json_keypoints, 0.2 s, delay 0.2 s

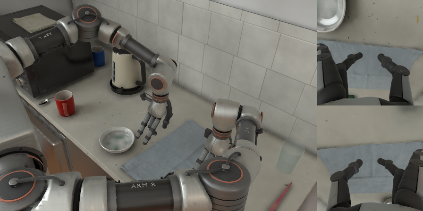R 642 -191 77, 0 0 -100, -97 -23 0, 36, tips 0 -28 145, 23 100 131, 0 26 146, -23 103 129. L 579 66 77, 0 0 -100, 97 24 0, 36, tips 0 28 145, 23 -99 132, 0 -26 147, -23 -103 129. Base. Camera 108 -647 857, 43 66 -61, 84 -54 1
{"right": {"points": [642.5, -190.4, 196.6, 669.2, -184.4, 76.4, 614.8, -197.4, 76.7], "thumb": [0.0, -27.7, 144.7], "index": [23.0, 100.0, 131.5], "middle": [0.0, 25.9, 146.4], "ring": [-23.0, 102.7, 128.9]}, "left": {"points": [579.2, 66.1, 197.3, 606.4, 72.9, 77.3, 551.6, 59.6, 77.4], "thumb": [0.0, 28.0, 145.2], "index": [23.0, -99.1, 132.3], "middle": [0.0, -26.2, 146.7], "ring": [-23.0, -102.8, 129.0]}, "base": [0.0, 0.0, 0.000]}

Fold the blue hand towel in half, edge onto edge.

{"right": {"points": [641.4, -193.4, 184.7, 668.2, -187.3, 64.6, 613.6, -200.4, 64.8], "thumb": [0.0, -28.1, 144.9], "index": [23.0, 103.0, 128.6], "middle": [0.0, 26.0, 146.7], "ring": [-23.0, 102.2, 129.5]}, "left": {"points": [579.1, 62.8, 185.5, 606.4, 69.6, 65.5, 551.4, 56.3, 65.6], "thumb": [0.0, 28.1, 145.2], "index": [23.0, -102.9, 128.4], "middle": [0.0, -26.3, 146.6], "ring": [-23.0, -103.0, 129.3]}, "base": [0.1, 0.0, 0.000]}
